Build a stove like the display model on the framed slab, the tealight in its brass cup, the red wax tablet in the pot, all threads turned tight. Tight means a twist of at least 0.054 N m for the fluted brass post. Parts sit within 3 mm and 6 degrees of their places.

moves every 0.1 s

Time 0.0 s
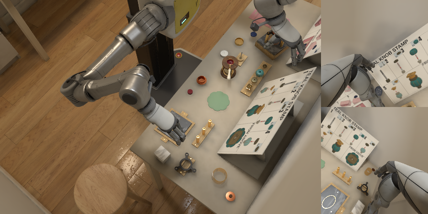C563 R486765359500600500583500444104t509490633i525612635m507613635r489613631e396762402 L592748423500600500417500556104t509510633i525388635m507387635r489387631e610708515

R500499502 L500499502
B499498499
B498491498
B495482496
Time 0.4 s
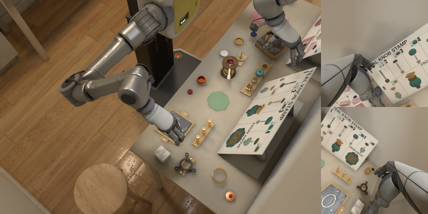C563 R484765358500600500583500444104t509490633i525612635m507613635r489613631e395762401 L590748422500600500417500556104t509510633i525388635m507387635r489387631e609708514

R497500499 B492474493
B490466490
B488458489
B486451487
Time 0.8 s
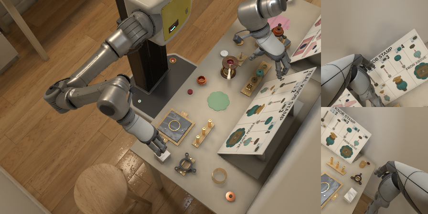C563 R466765348500600500581500441104t509490633i525612635m507613635r489613631e380762394 L574748408500600500419500559104t509510633i525388635m507387635r489387631e597708501

B485446486
B483442484
B482439483
L499499502 B481437483
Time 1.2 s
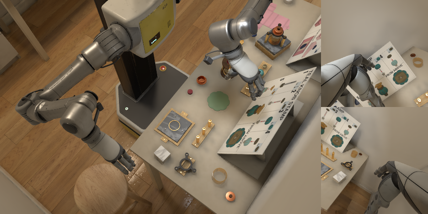C563 R437765332500600500578500437104t509490633i525612635m507613635r489613631e355762383 L548748388500600500422500563104t509510633i525388635m507387635r489387631e577708481

B482437483
B482438483
B483440483
B483443485
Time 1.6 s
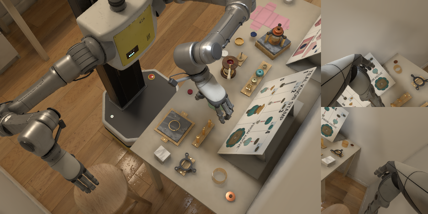C563 R407765317500600500575500434104t509490633i525612635m507613635r489613631e327762373 L520748367500600500425500566104t509510633i525388635m507387635r489387631e553708459

B485448486
B487454488
B489461489
R502498502 B491468491
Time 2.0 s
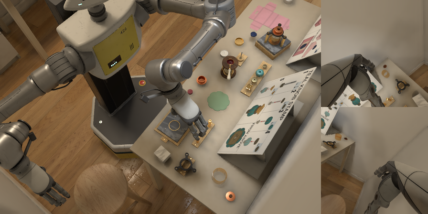C563 R386765309500600500573500431104t509490633i525612635m507613635r489613631e305762365 L501748355500600500427500569104t509510633i525388635m507387635r489387631e535708444

B493477494
B496486496
hold
hold
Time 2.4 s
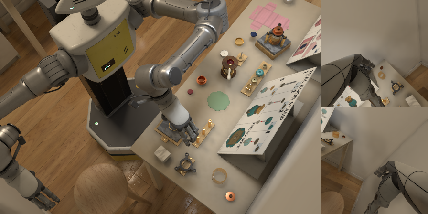C563 R378765306500600500572500430104t509490633i525612635m507613635r489613631e298761363 L494748351500600500428500570104t509510633i525388635m507387635r489387631e528708438

B500500500
hold
Lr499511501
Lr499545493
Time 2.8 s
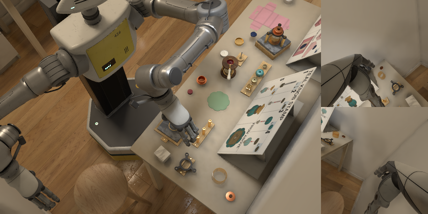C563 R378765306500600500572500430104t509490633i525612635m507613635r489613631e297762363 L493748350500600500428500570104t509510633i525388635m507387635r488394632e528708438

Li501500500r500563468
Lr501553444
Lr502524450
hold
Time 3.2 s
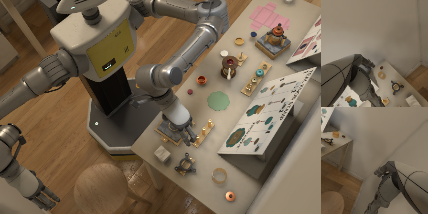C563 R378765306500600500572500430104t509490633i525612635m507613635r489613631e297762363 L494748351500600500428500570104t509510633i526388635m507387635r489457576e528708438

Lr500500492
Lt500498501i500501500r500500498
L502500505500498500500t501494501i500504501m500504500
L504502510500496500500t501491501i500507501m500507500
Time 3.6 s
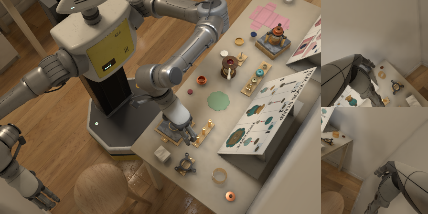C563 R378765306500600500572500430104t509490633i525612635m507613635r489613631e297762363 L494749351500600500427500568101t509507634i526390635m506390635r489457572e528708438

L509505519499492500500t502490500i500510500m500510500
L514509530500487500500i500511500m500511500
L518512537500483500500i500509499m500511500
L521514540500481500500t500498499i500509500m500511500e511491521
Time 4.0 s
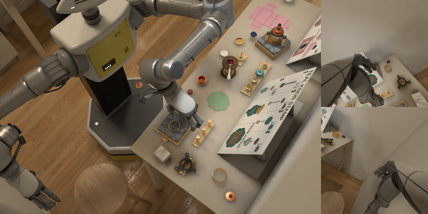C563 R378765306500600500572500430104t509490633i525612635m507613635r489613631e297762363 L501753364500600499415501552078t511498634i526404635m506403635r489457572e533708444

L522515542501481500500t501495500i500504500m500505500e507482525
L521514542501481500500i500505500m500505500e505480525
L520513542501480500500t501496500e504482524
L521513542501480500500t501496500e504486523
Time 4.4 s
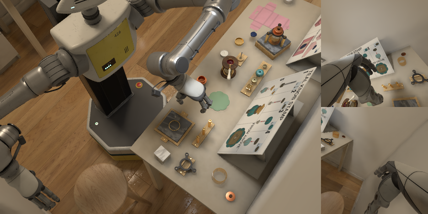C563 R378765306500600500572500430104t509490633i525612635m507613635r489613631e297762363 L510759381500600499404500527067t512493634i526410635m506410635r489457572e536701456

L522514542501480500500t501496500e503487523
L522514542501480500500i500502500m500502500e504489523
L521514542501480500500t500492500i500505500m500505499r500499498e503488522
L521514542501480500500t500499500i500501500m501500500r500500499e505493522
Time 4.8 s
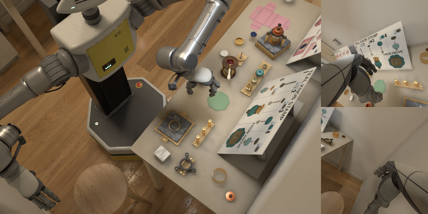C563 R378765306500600500572500430104t509490633i525612635m507613635r489613631e297762363 L519766398500600499400500498057t513486634i526413635m506413635r489456571e539696467

L521514542501480500500i500498500m500498500e508501522
L522515542501480500500r500500501e506499523
L522515543501480500500t500501500e504496524
L521514543501480500500e507500524
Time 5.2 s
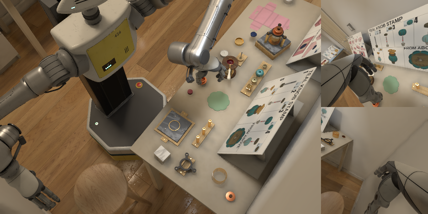C563 R378765306500600500572500430104t509490633i525612635m507613635r489613631e297762363 L528772415500600499405500470062t512488634i526410635m506410635r489456571e541695477

L521514543501480500500e510507525
L522515542501480500500e510510526
L522515542501480500500e509511527
L521515542501480500500
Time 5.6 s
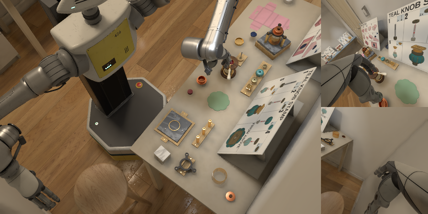C563 R378765306500600500572500430104t509490633i525612635m507613635r489613631e297762363 L537779432500600500417500444062t512488634i526410635m506410635r489456571e546698490

L521515542501480500500
L522514542501481500500
L522514542500481500500
L521515542500480500500
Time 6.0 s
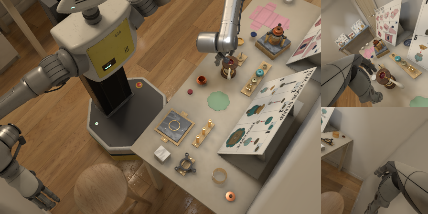C563 R378765306500600500572500430104t509490633i525612635m507613635r489613631e297762363 L547785449500600499437500423062t512488634i526410635m506410635r489456571e549704504

L521515542501480500500e501511531
L521515541501481500500e500511531
L521514541500481500500e498511531
L521515542500480500500e497511531
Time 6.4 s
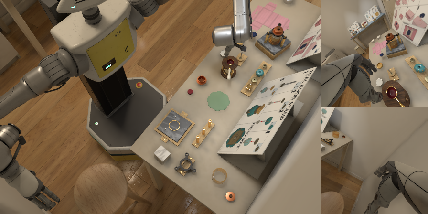C563 R378765306500600500572500430104t509490633i525612635m507613635r489613631e297762363 L556791466500600500462500408062t512488634i526410635m506410635r489456571e549709518

L521516542500480499500
L521517541501481499500
L521520541501481500500
L520524541500481500500
